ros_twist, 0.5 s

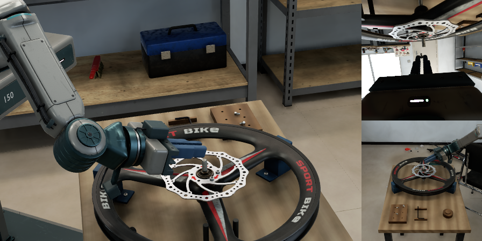R 715 -197 159, 56 75 -35, -80 60 0, 7. Camera 1100 -1018 745, -39 77 -50, 90 43 -5

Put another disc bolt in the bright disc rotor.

twist: {linear: {x: 0.000, y: -0.013, z: -0.067}, angular: {x: 0.10, y: -0.08, z: -0.04}}
gripper: {position: 0.000}
